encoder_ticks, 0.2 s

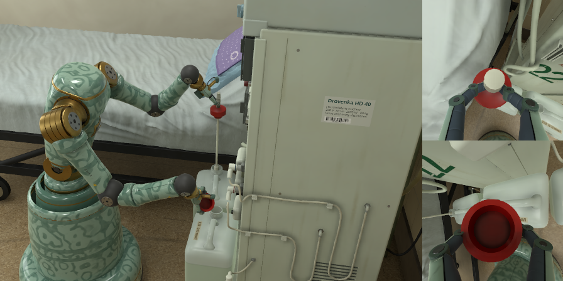R joints 39 -2 2 90 31 -96 102, 509 -76 410, 26 54 -80, -1 -83 -56, 51, tips 0 -32 96, 0 30 97. L joints 52 34 -8 118 17 -115 124, 495 291 594, 55 31 -77, 42 -91 -6, 9, tips 0 10 96, 0 -10 96. Torso joints 103. Camera 701 -1324 1441, -12 84 -53, 99 15 3
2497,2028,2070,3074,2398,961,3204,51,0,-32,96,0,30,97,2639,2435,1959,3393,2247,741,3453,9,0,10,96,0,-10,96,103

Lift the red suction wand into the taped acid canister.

2501,2024,2102,3087,2437,911,3229,37,0,-14,93,0,4,91,2723,2528,1873,3387,2364,732,3552,0,0,-4,88,0,10,85,103
